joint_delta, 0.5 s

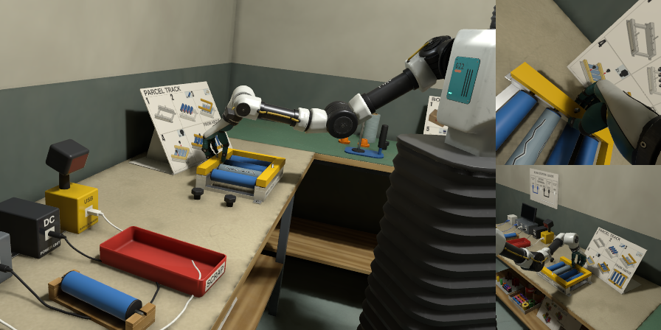R joints 43 16 55 1 -73 17, 602 -422 63, -17 2 -98, 88 -44 -17, 24, tips 17 25 125, 20 64 125, 4 64 125, -12 63 121, -27 60 109. Torso joints 421. Base. Camera 835 902 479, -24 -92 -30, -97 22 10

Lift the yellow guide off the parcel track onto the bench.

R530504529503426485485t502536485i500481493m501490497r501498499l500500500 B500500500
